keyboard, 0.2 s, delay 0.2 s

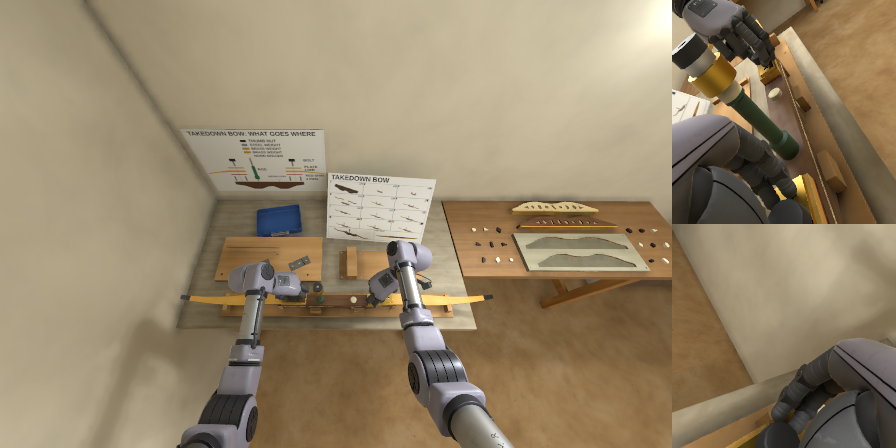R 157 857 233, 0 100 0, -85 1 -53, 39, tips 15 19 124, 23 74 125, 5 73 125, -11 40 66, -27 37 59. L -151 856 234, -1 100 -1, -99 -1 -16, 39, tips 15 -20 124, 23 -74 125, 5 -74 125, -11 -40 66, -27 -38 59. Base. Head 0 58. Camera 968, 0 85 53, 100 0 0

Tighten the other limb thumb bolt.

R> r1 q10 x11 thumb 0 2 0 index 0 -2 0 middle 0 -2 0 L> w1 q10 l1 x11 thumb 0 -2 0 index 0 2 0 middle 0 3 0
